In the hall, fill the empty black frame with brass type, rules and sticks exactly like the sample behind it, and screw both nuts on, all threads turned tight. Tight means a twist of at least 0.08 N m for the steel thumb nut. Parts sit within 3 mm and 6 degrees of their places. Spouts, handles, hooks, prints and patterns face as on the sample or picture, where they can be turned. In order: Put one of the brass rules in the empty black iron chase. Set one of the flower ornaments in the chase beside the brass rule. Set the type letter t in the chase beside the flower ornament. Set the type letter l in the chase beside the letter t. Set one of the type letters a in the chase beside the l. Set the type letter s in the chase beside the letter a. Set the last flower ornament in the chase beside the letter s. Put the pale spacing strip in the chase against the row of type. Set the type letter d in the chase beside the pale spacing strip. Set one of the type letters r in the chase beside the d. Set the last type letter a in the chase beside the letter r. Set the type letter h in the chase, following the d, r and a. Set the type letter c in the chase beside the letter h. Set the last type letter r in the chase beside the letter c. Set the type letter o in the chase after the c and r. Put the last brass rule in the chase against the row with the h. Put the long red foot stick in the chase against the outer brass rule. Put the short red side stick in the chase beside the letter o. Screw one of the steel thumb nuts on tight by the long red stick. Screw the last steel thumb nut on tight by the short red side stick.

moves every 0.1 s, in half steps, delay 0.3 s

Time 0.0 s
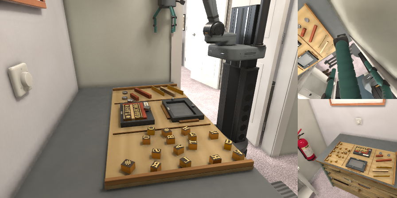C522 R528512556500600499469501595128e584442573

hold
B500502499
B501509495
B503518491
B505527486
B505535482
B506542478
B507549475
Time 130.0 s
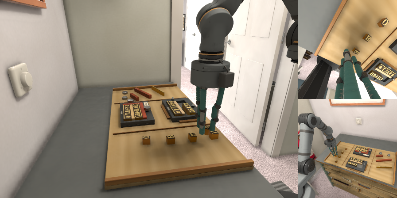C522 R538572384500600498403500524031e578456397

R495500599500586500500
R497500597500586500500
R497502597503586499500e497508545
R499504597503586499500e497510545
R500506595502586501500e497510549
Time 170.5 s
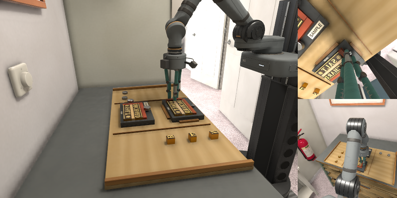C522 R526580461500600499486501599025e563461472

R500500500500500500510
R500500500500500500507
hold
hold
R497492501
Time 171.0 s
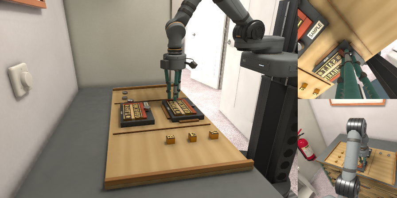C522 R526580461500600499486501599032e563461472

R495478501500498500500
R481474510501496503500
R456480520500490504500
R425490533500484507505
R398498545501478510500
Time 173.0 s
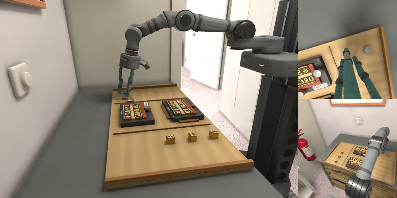C522 R465581487477597498445489582037e539497493

R498518496
R499518497
R500514500
R500508500
hold
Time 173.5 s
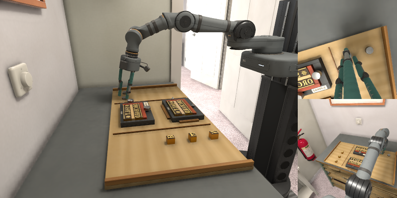C522 R465585486477597498445489583037e539499493

hold
R500500500500500500484
hold
hold
hold
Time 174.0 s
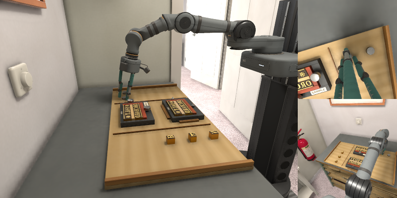C522 R465586486477597498445489583036e539499493

hold
hold
hold
hold
R506494497
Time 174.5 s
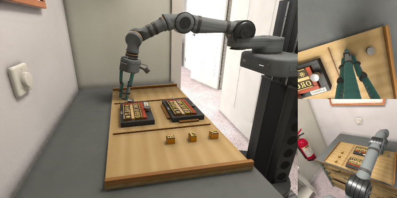C522 R465586486477597498445489583028e539500493

R517486491500504500500
R540468475500508500500e525424468
R567454460501512498500
R593450448501518498500
R608458442501522498500
R614474439500522496500
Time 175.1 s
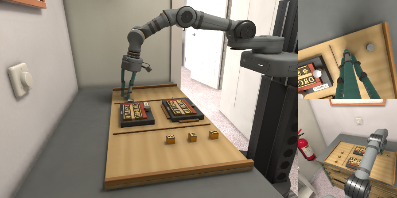C522 R471582483476597498448489585028e544484487

R613490436500522496500
R611500437502522497500
R611500437502522497500
R613500436501524498500
R613502436501524498500
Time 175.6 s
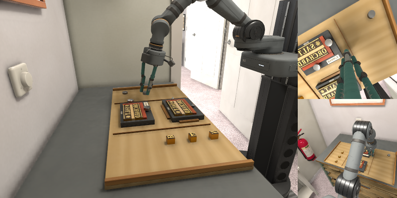C522 R500574467477597502466489593028e563463472

R611504437501522498500
R607506440501522498500
R596506447500520500500
R581506457500516500500
R551504472501510498500
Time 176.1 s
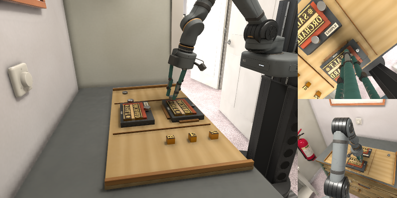C522 R530575450478597508486489598028e582456455

R524502486501506498500
R507502495
hold
hold
hold
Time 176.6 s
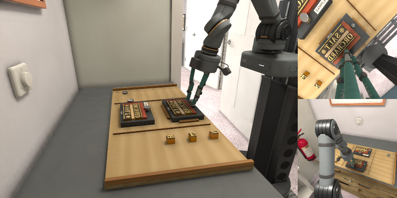C522 R545576442479597510496489599028e590455448

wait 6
R501502503
R501504505
R501508505501500498500
R501510503
R500508500
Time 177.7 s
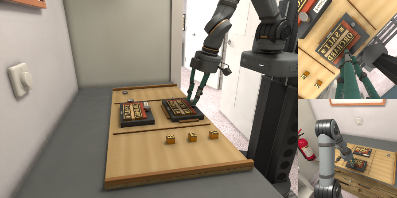C522 R545576442479597510496489599028e590455448

R500506500
R500504500
R500500500
hold
hold
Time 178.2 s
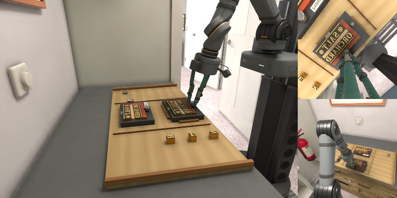C522 R546578443480597511496488599028e589456448

hold
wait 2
R498500499500504500500
R498500499500520500500
R498500499500540500500
R497500501500558500500
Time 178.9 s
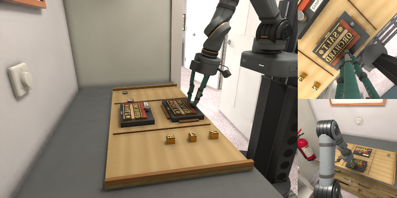C522 R546578443480597511497488599028e589456448

R497500501499570502500
R496500500499576502500
R496500500499576502500
R496500502501576503500
R496500502501576503500
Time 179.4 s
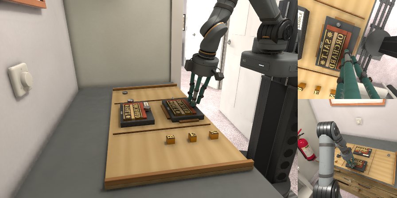C522 R545578443490597520550488586028e586460444

R496500502501576503500
R496500502501576503500
R495500504501578503500
R495500504501578503500
R497500505501576503500
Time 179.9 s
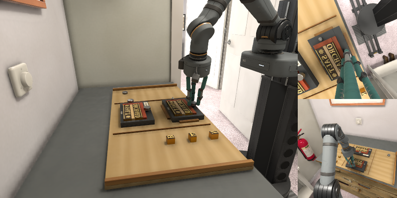C522 R545578442506597522594487532028e580466444

R497500505502574501500
R497500505502564501500
R497500505502548501500
R500500504502526501500
hold
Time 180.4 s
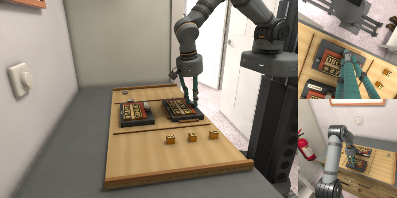C522 R544578442519597513592487464028e574470448

R500500504502500501500
hold
R500500504502500501510
R500500504502500501508
hold
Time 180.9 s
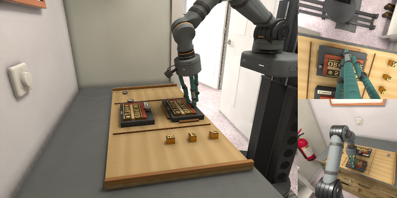C522 R544578442520597511587487453028e573470449

hold
R500500500500494500500
R500500500495476497500
R500500500489452496500
R500500500484424495500
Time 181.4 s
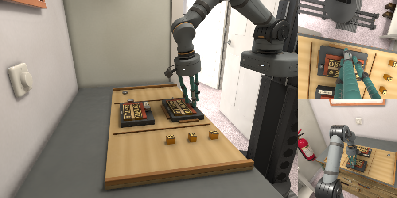C522 R544578443520597512588488454036e573470449

R500500500479402497500
R500500500477392500500
R503500499476388502500
R503498499478388506500
R503498499482388508500
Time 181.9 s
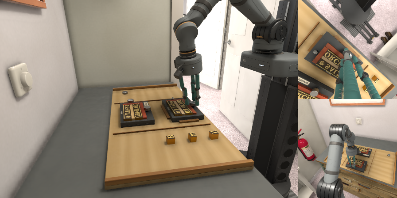C522 R544578443514599509595484527036e575466451

R503500499486388508500
R501500498489388507500
R500500500493388505500e507488508
R500500500495388504500
R500500500497388501500
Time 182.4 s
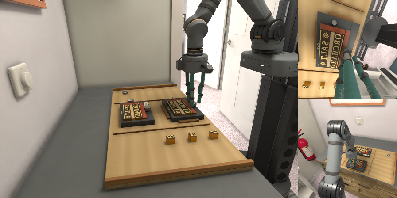C522 R545578443502600501522498597036e579459454

R500500500500388500500
R499500502500388500500
R502500501500388500500
R500500500500386500500
R500500500500386500500
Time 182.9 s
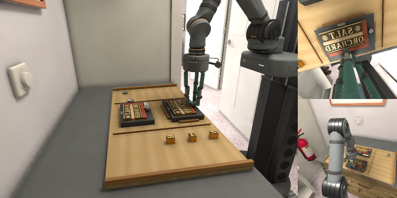C522 R545578443499600499426500568036e578457456

R500500500500388500500
R500500500500388500500
R500500500500388500500
R500500500500388500500
R500500500500388500500e497500501
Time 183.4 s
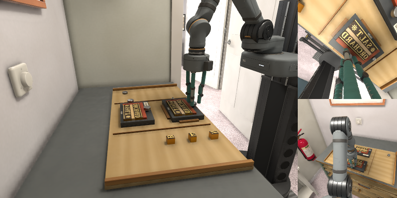C522 R545578443499600499405499469036e576456458

R500500500500392500500
R501500498502416501500
R500500500502448501488
R500500500500496500500
R500500500498540499500
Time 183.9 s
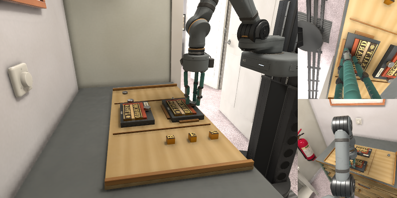C522 R545578443500600499472499404036e575456459

R501500498498576499500
R501500498500600500500
R501500498500610500500
R501500498500614500500
R501500498498612499500
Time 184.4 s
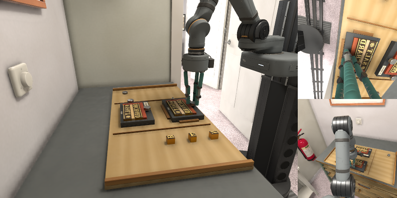C522 R545578443500600499436499423028e575456459

R501500498498612499500
R501500498498612499500
R501500498498612499500
R501500498498612499500
R501500498498610499500
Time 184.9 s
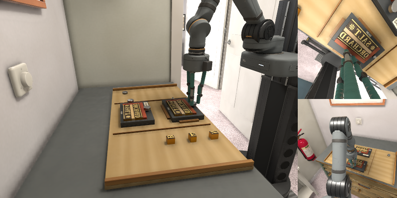C522 R545578443499600499402499518028e577456457

R501500498498612499500
R501502498498612499500
R501502498498612499500e511510493
R501502498498610499500
R501502498498610499500
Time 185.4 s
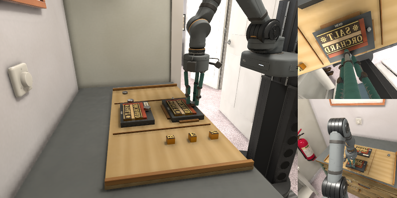C522 R545578443499600500466500594028e579457455

R501502498498612499500
R501502498500612500500
R501502498500610500500
R501502498500610500500
R501502498500612500500
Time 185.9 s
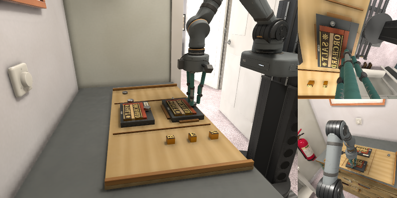C522 R545578443500600500565500576028e581459454

R501502498500612500500
R501502498500612500500
R501502498500612500500
R501502498500610500500
R501502498500610500500
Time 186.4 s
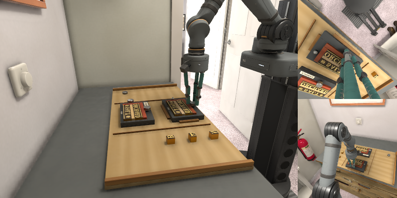C522 R545578443500600500598500482028e583461453

R501502498500608500500
R501502498500592500500
R501502498500572500500
R500502500500542500500
hold
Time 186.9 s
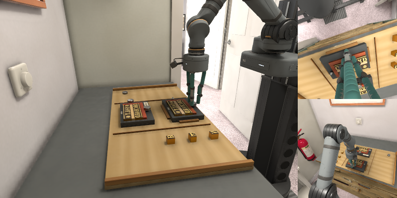C522 R545578443500600499540500408028e585462453

hold
hold
R501502498500476500510
R501502498500448500507
R501502498500420500500
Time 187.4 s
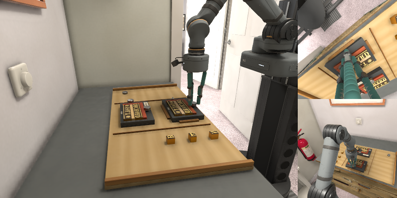C522 R545578443500600499522499402028e585463453

R499500502500398500500
R499498502500388500500
R497498501499388502500
R500500500500388500500e500500500
R500500500500386500500
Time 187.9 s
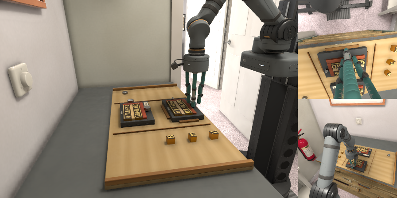C522 R545578443500600500584500445035e584461453

R500500500500386500500
R499500502500388500500
R499500502500388500500
R500500500500388500500
R500500500500386500500
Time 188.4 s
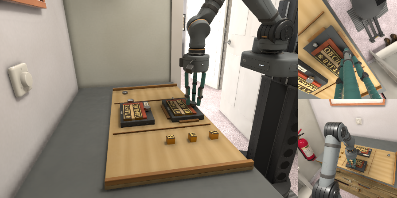C522 R545578443500600500589500546035e582460453

R500500500500386500500
R498500499500388500500
R498500499500388500500
R500500500500388500500
R500500500500388500500
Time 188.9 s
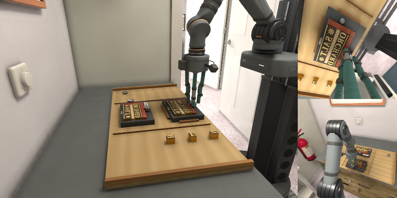C522 R545578443499600500503500600035e580458455

R500500500500388500500
R500500500501386498500
R500500500500386500500
R500500500500388500500
R500500500500388500500
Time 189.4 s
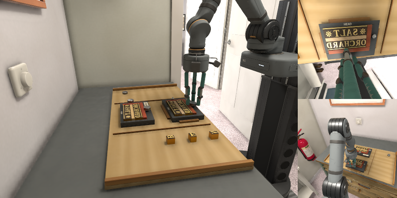C522 R545578443499600499414500551035e577457456

R500500500500388500500
R500500500500388500500
R500500500500388500500
R500500500500388500500
R500500500500392500500
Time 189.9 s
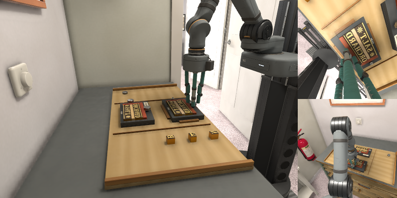C522 R545578443499600499413499450035e575456458

R500500500500416500500
R500500500500448500489
R501500498500494500500
R500500500500538500500e506500490
R501500498500576500500
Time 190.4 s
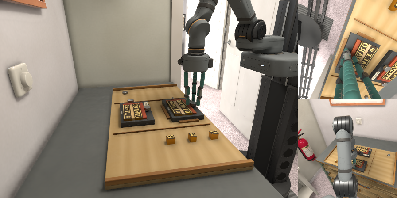C522 R545578443500600499479499402034e574456460

R499500497500602500500
R499500497500612500500
R499500497500612500500
R499500497498612499500
R499500497498612499500
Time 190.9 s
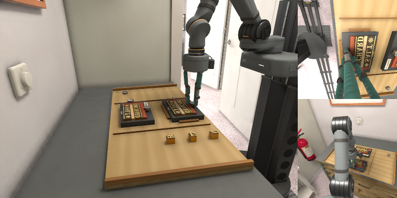C522 R545578443500600500421500439028e575456458

R499500497500612500500
R499500497500612500500
R499500497499612502500
R499500497499612502500
R498500499497612501500
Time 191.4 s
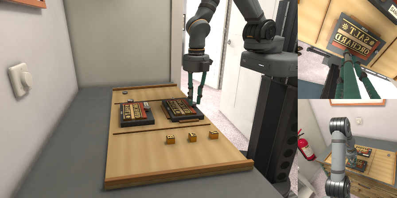C522 R545578443500600500408500538028e577457456

R498500499497612501500
R498500499500612500500
R498500499500610500500
R498500499499612502500
R498502499499612502500e513508494
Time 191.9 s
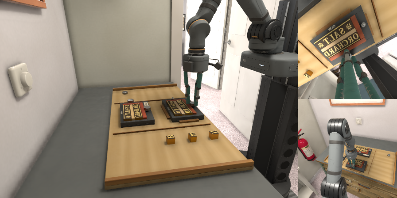C522 R545578443500600500487500599028e579458455

R498502499499612502500
R500502500499610502500
R500502500500610500500
R500502500500610500500
R500502500500612500500
